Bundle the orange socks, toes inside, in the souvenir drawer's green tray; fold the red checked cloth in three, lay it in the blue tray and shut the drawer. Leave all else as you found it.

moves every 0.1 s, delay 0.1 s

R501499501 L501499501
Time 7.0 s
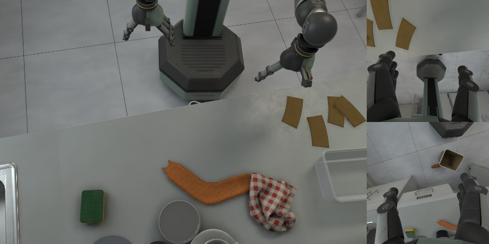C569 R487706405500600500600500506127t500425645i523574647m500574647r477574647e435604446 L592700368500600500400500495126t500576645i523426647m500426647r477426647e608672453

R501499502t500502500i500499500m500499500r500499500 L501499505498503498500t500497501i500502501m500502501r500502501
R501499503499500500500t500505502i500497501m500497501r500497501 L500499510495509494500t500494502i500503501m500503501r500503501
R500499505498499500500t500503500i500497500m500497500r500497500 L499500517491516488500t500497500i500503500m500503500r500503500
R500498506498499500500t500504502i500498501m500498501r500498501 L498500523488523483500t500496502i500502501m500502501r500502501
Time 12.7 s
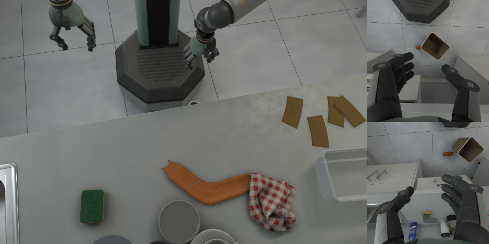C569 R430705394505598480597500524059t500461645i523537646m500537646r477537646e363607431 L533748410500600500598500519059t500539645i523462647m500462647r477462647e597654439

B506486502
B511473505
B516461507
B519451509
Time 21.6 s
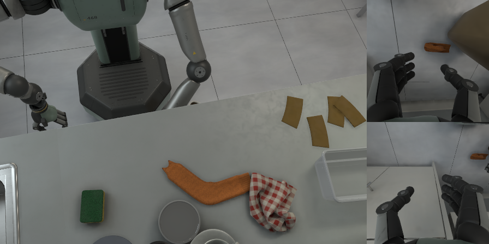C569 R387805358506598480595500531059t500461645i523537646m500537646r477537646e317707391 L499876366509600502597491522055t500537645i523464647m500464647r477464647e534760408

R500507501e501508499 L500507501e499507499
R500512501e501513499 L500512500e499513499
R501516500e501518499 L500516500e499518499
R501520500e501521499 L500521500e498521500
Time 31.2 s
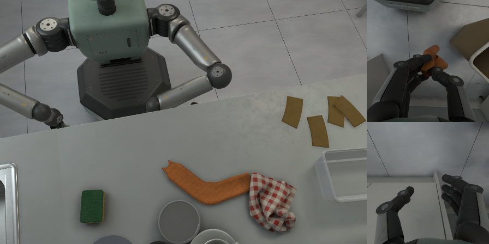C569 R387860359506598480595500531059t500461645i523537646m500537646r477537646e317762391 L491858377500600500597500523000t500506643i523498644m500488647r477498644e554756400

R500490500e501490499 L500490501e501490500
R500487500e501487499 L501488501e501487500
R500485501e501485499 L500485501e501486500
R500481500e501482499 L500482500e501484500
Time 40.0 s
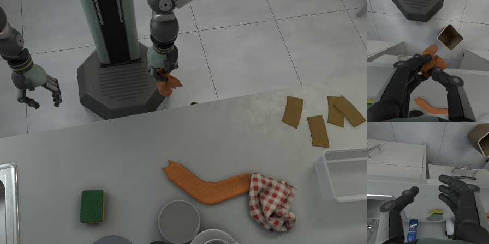C569 R410725352513595470591500542044t500470644i523531646m500531646r477531646e329642381 L500713379499600500597501524000t500506643i523498644m500488647r477498644e558619420

R548491479496497497500t500500501i500499501m500499501r500499501e540489475 L522453490e496472525
R549497478496497497500t500501501i500496501m500496501r500496501 L529462480e496482516
R549500477496497497500t500502500i500499500m500499500r500499500 L536476471e492485508
R548500477495497497500t500509498i500496499m500496499r500496499 L540488466e490490499
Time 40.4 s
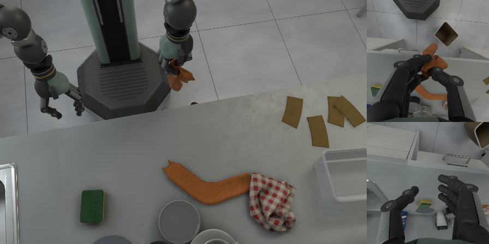C569 R430723341518592466589500546040t500472645i523529647m500529647r477529647e347638371 L512697371499600501597501524000t500506643i523498644m500488647r477498644e557610429

R548500478495497497500t500501500i500497500m500497500r500497500 L541494463499500499500e491497490
R548500479496497497500t500503500i500498500m500498500r500498500 L540497463e491502484
R548500478496497497500t500507498i500495499m500495499r500495499 L540498463499501499500e488503480
R548500478496498497500t500500501i500498500m500498500r500498500 L540498463e485505477
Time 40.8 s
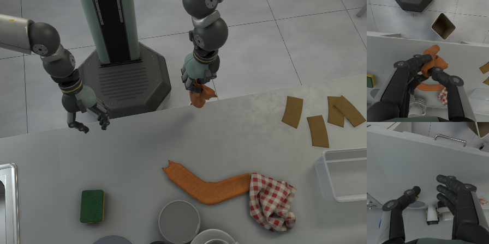C569 R451724330523589461587499549031t500477644i523525646m500525646r477525646e364639364 L529695353499600501597501523000t500506643i523498644m500488647r477498644e553609424

R547500478495498497500t500500501 L539498463e482507474
R547500478495497497500t500503500i500498500m500498500r500498500 L537498465e480509472
R547500478496497497500t500500501i500498500m500498500r500498500 L530497472
R547500478496497497500t500503499 L521497480
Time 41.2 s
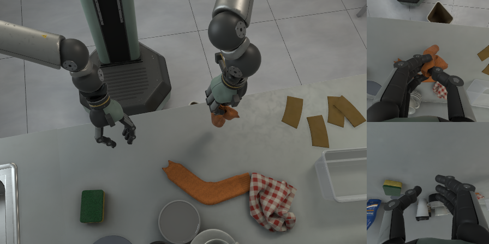C569 R470724320527586457585500552028t500478644i523523646m500523646r477523646e378641361 L543695339499600501597501523000t500506643i523498644m500488647r477498644e547612416

R547500479495497497500t500508498i500496499m500496499r500496499 L510498491
R548499478495497497500t500501500i500498500m500498500r500498500
R547501478495498497500t500500501i500500501m500500501r500500501 L499499501499500499500
R546503477496498497500t500503499i500498500m500498500r500498500e545513507 L499499501
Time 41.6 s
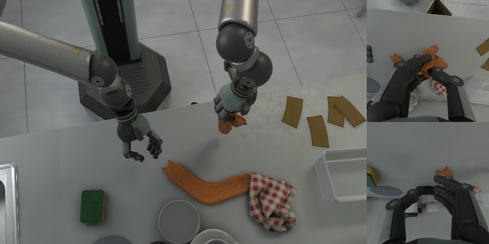C569 R493725308532582452583500556023t500481644i523521646m500521646r477521646e400646360 L547694335500600500597500523000t500506643i523498644m500488647r477498644e543613411

R542510476497498498500t500499500i500498500m500498500r500498500e546516510
R537515475t500501500i500499500m500499500r500499500e547522513
R528516480t500504499i500498499m500498499r500498499e540522514
R517512486t500498501i500501500m500501500r500501500
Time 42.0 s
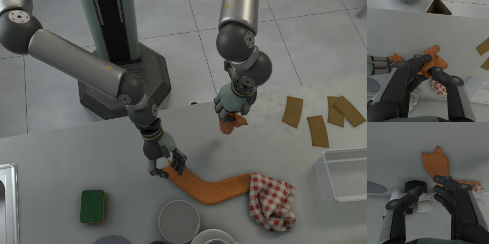C569 R510731297534581451582500557019t500483644i523520646m500520646r477520646e419653365 L547695335500600500597500523000t500506643i523498644m500488647r477498644e543613412

R507506493t500501500i500498500m500498500r500498500
Rt500504499i500497500m500497500r500497500
Rt500507498i500496499m500496499r500496499
Rt500497501i500500501m500500501r500500501
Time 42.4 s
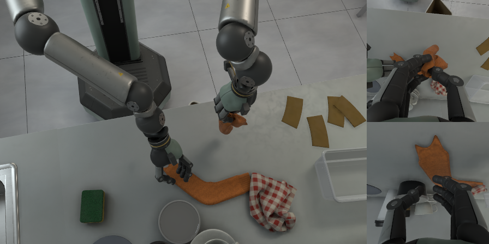C569 R512732295534580451582500557016t500485644i523517646m500517646r477517646e423656366 L547694335500600500597500523000t500506643i523498644m500488647r477498644e543613412

Ri500501501m500501501r500501501
hold
R498499501 L498499502
R496499501
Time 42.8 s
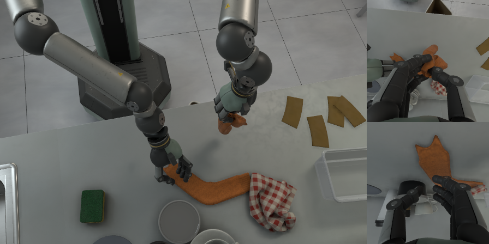C569 R512732295534580451582500557019t500481645i523518647m500518647r477518647e423656366 L547695335500600500597500523000t500506643i523498644m500488647r477498644e543613412

L498499502
hold
hold
hold
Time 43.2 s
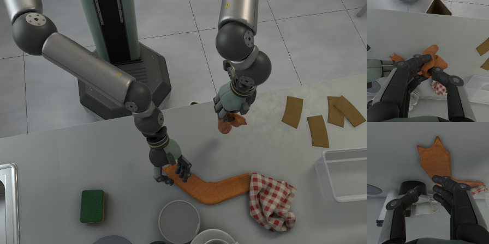C569 R511732295534580451582500557020t500481645i523518647m500518647r477518647e422656366 L547695335500600500597500523000t500506643i523498644m500488647r477498644e544613412

hold
hold
hold
hold
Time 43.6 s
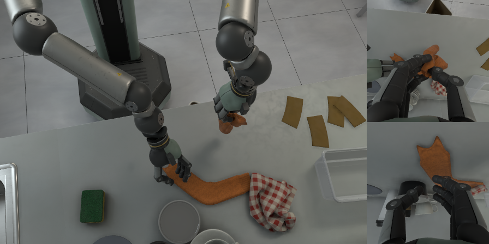C569 R511732295534580451582500557020t500481645i523518647m500518647r477518647e422656366 L547695335500600500597500523000t500506643i523498644m500488647r477498644e544613412

hold
hold
R500507500
R501516500
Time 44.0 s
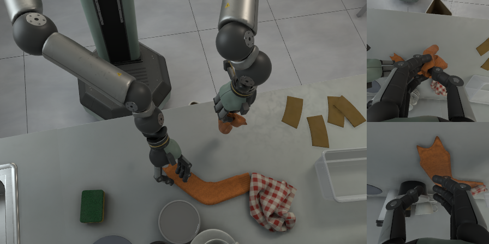C569 R511733295534580451582500557020t500481645i523518647m500518647r477518647e423656366 L547694335500600500597500523000t500506643i523498644m500488647r477498644e544613412

R500518501
R499513501
R499508501
R498506502
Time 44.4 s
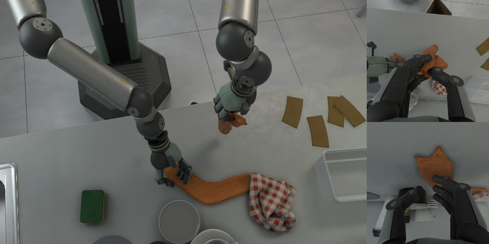C569 R512740295534580451582500557020t500481645i523518647m500518647r477518647e424660366 L547695335500600500597500523000t500506643i523498644m500488647r477498644e544613412

R493502505
R487501509
R479501513
R474500516
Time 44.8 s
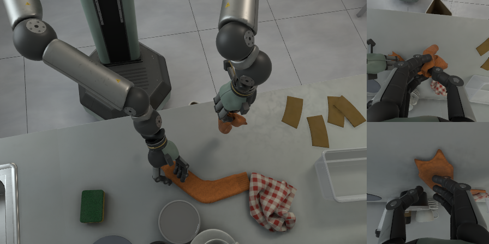C569 R509741297534580451582500557020t500481645i523518647m500518647r477518647e421660365 L547695335500600500597500523000t500506643i523498644m500488647r477498644e544613412

R471500518i500501500
R471500519e470492491
R470500519e471492492
R471500519e471494494
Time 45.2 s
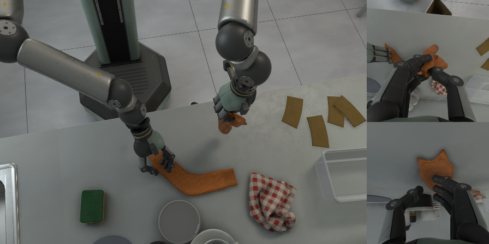C569 R498741305534580451582500557020t500481645i523518646m500518647r477518647e406656360 L547695335500600500597500523000t500506643i523498644m500488647r477498644e543613412

R471500519e471496495
R471500518500500500500e473496496
R471500518
R471500518
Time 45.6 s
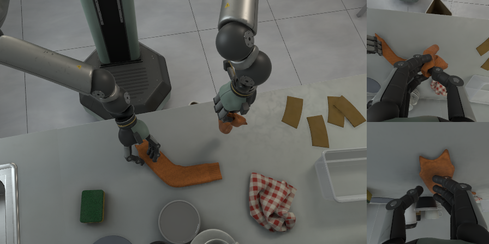C569 R484741314535580451582500557020t500481645i523518646m500518647r477518647e390653358 L547695335500600500597500523000t500506643i523498644m500488647r477498644e544613412

R471500518
R473500517i500501501
R478500514
R484499511t500498500i500501501m500501500r500501500
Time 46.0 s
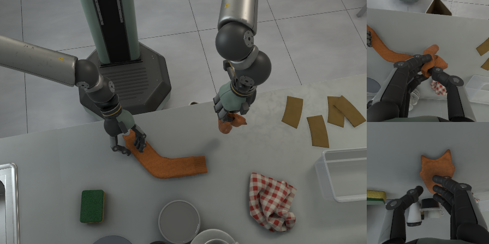C569 R474741322535580451582500557020t500481645i523519647m500518647r477518647e380652358 L547694335500600500597500523000t500506643i523498644m500488647r477498644e543613412

R490496507502504500500
R495490504505510500500i500501500e507492501
R498483504508516499500t500497500i500503500m500503500r500503500e515489501
R498478506511521499500t500499500i500501499m500502500r500502500e518487502
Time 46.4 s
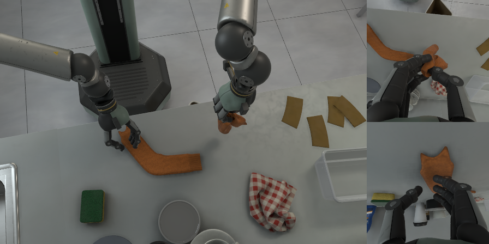C569 R471737324529583452589495546023t500479645i523520647m500519647r477519647e381649359 L547695335500600500597500523000t500506643i523498644m500488647r477498644e543613412

R497483507513524499500t500497500i500503499m500503500r500503500
R497487507513525499500t500499500i500501500m500501500r500501500
R497493506514526499500t500497500i500503500m500503500r500503500e523496502
R498497505514527499500t500498500i500501500m500501500r500501500e524490504
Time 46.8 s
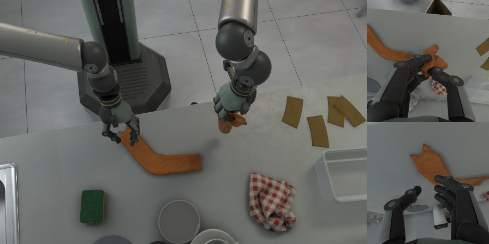C569 R470732326517590459598488514027t500477645i523522647m500521647r477521647e387646359 L547694335500600500597500523000t500506643i523498644m500488647r477498644e543613412

R499499505514527499500t500496500i500503500m500503500r500503500e523488505
R499499506514527499500t500498500i500501500m500501500r500501500e522484507
R498499506514527498500t500497500i500503500m500503500r500503500e519485507
R498499505514527498500t500499500i500501500m500502500r500502500e515490506
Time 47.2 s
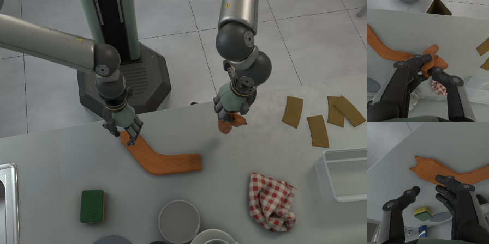C569 R469732329504597477593488466033t500474645i523524647m500524647r477524647e398639362 L547695335500600500597500523000t500506643i523498644m500488647r477498644e544613412

R497501505514526498500t500497500i500503500m500503500r500503500e512498503
R497501505513524499500t500499500i500501500m500501500r500501500e510500502
R497501504510519499500t500497500i500502500m500502500r500502500e507502501
R498500503507513499500t500498500i500502500
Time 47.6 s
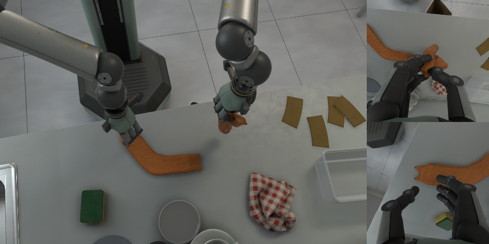C569 R469732331502600494575495434037t500472645i523526647m500526647r477526647e401638363 L547695335500600500597500523000t500506643i523498644m500488647r477498644e544613412

R498500503504507499500
R499499502
R499499501500501500500
hold
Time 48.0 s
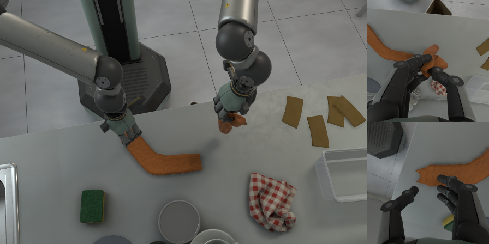C569 R469732332502600498571497429040t500470645i523528647m500528647r477528647e401639362 L547694335500600500597500523000t500506643i523498644m500488647r477498644e543613412

hold
hold
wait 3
R500508505500502500500 L496500498499500500500
R500517508500505500500 L492501493498500500500
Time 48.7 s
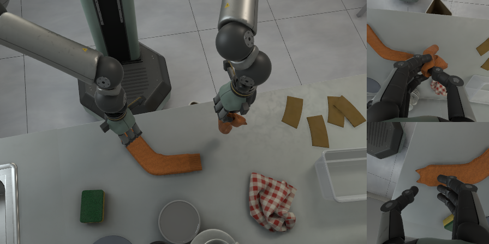C569 R469734332502600498570497428040t500470645i523528647m500528647r477528647e402640362 L546695335500600499597500523000t500506643i523498644m500488647r477498644e543613412

R500521508500505500500 L488503488497500499500
R500520505500503500500 L485505485496500499500
R499516503 L484506484495500499500
R499510501t500502500i500498500m500498500r500498500 L484505483494500498500
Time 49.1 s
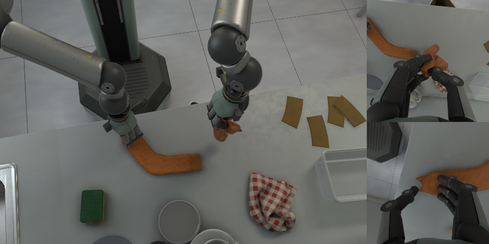C569 R469742334502600498566497425040t500470645i523528647m500528647r477528647e402644361 L542697329500600495597501523000t500506643i523498644m500488647r477498644e542615410

R500504500t500503499m500498499r500498499 L484504483495500498500
R501500500t500507498i500497499m500496499r500496499 L483505483495500499500
R501500499t500503500i500497500m500497500r500497500 L483506482495500499500e496513488
R501500499t500504500i500495500m500496500r500496500 L484505483494500498500e497514488
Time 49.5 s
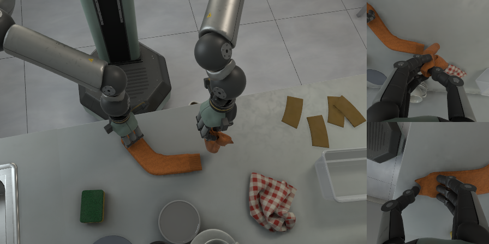C569 R470744334502600498566497425032t500475644i523525646m500524646r477524646e403646361 L534699320503599486597501523000t500506643i523498644m500488647r477498644e540618406

R501499499t500503501m500496500r500496500 L485505483495500498500e495513489
R501499499t500504500i500495500m500496500r500496500 L485505484495500499500e492509489
R501500499t500504500i500495500m500496500r500496500 L488504487496500499500
R501500499t500504500i500495500m500496500r500496500 L491503492497500499500
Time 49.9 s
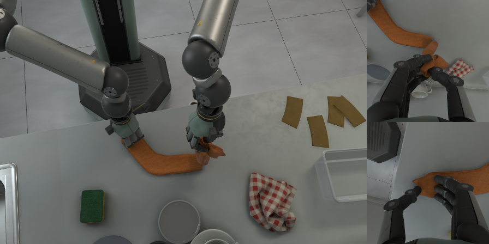C569 R471744333502600498566497425025t500478645i523520646m500520646r477520646e404646361 L528702314504598480597501523000t500506643i523498644m500488647r477498644e539621403

R500499499t500504500i500495500m500496500r500496500 L495500496
R500499499t500504500m500496500r500496500
Rt500501500i500499500m500499500r500499500
Rt500506498i500497499m500497499r500497499
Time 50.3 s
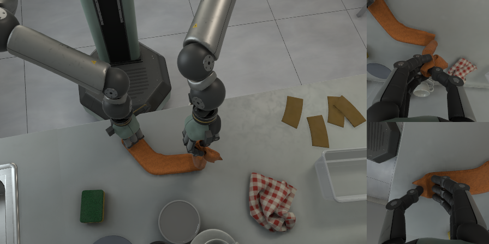C569 R471744332502600498566497425016t500482644i523515646m500515646r477516646e405646361 L527702312505598478597500523000t500506643i523498644m500488647r477498644e537622402

Rt500511496i500494498m500495498r500495498
Rt500512495i500493498m500494498r500494498
R499499501499501499500t500509497m500495499r500495499
R499498501498501494500t500506498i500496499r500496499
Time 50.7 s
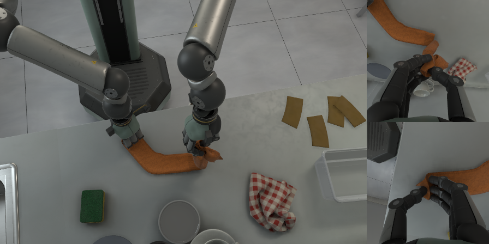C569 R471744332502600497566496425001t500492641i523509645m500511645r477510644e405646361 L527702312505597478597500523000t500506643i523498644m500488647r477498644e538622402

R498497501497500489500m500496500
R497496501497500486500t500504499i500497500r500497500
R497496501497500486500t500504499m500495499e463502495
R498495501496500486500t500505499i500498500m500495498r500498500e464503497
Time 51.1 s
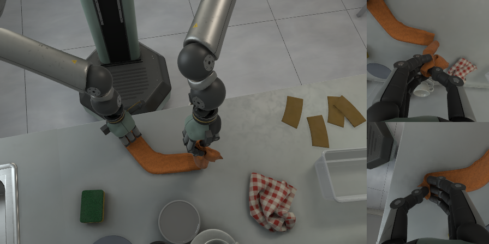C569 R471743332520598492563481425000t500494641i523506644m500511646r477507644e389647359 L527702312505598478597500523000t500506643i523498644m500488647r477498644e538622402

R499495501496500487500i500498499m500494498r500498499e467507498
R499497501498500492500t500506498i500498500m500493498r500498500e479509498
Ri500498500r500498500
Ri500498500r500498500
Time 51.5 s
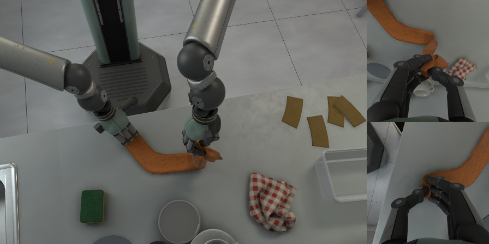C569 R471741332532594488561471426000t500495642i523504644m500512646r477505644e380649359 L526702312505597478597500523000t500506643i523498644m500488647r477498644e538622401

Rt500506498m500491498
Rm500491497
Ri500498500r500498500
R499499501t500507497
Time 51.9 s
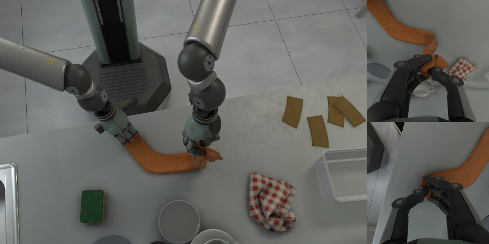C569 R471741332531594489561471426000t500495642i523503644m500511647r477504644e380649359 L527702312505598478597500523000t500506643i523498644m500488647r477498644e538622401

Rm500490497 L499498502
Rr500498500
Rt500508497i500499500
Rm500489496 L500499501
Rt500508496i500498499
Rt500509496m500488496r500498499
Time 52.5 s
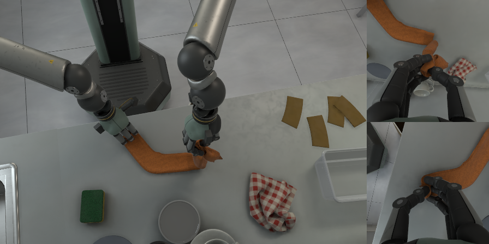C569 R471741332531594489561471426000t500495643i523501644m500512648r477502644e380649359 L527702312505597478597500523000t500506643i523498644m500488647r477498644e538622402

hold
Ri500499500
hold
hold
Ri500499500
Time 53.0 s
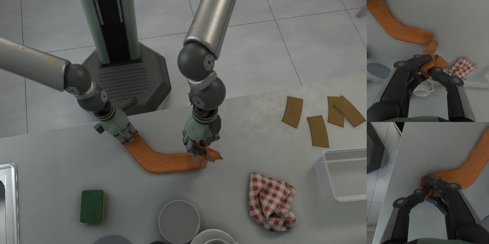C569 R471741332531594489561471426000t500496643i523500644m500512648r477501644e380649359 L527702312505598478597500523000t500506643i523498644m500488647r477498644e538622402

hold
L498500503
L496502506
L492505507
L488508506501500500500
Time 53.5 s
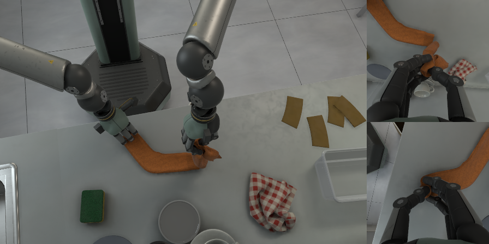C569 R471741332531594489561471426000t500496643i523499644m500512648r477501644e380649359 L525703314505597478597500523000t500506643i523498644m500488647r477498644e539622402

L481512502
L475514497502500501500
L472517495503500501500
L473518494503500501500
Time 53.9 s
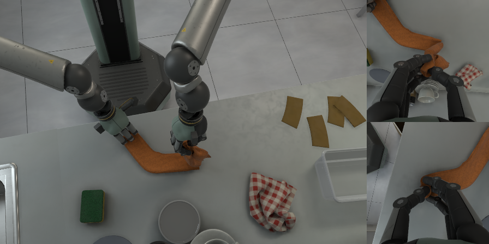C569 R471741332531594489561471426000t500496643i523499644m500512648r477501644e380649359 L517709313504598481597501523000t500506643i523498644m500488647r477498644e536624399

L475521494502500501500
L477523495502500501500
L478524495503500501500
L478525495503500501500
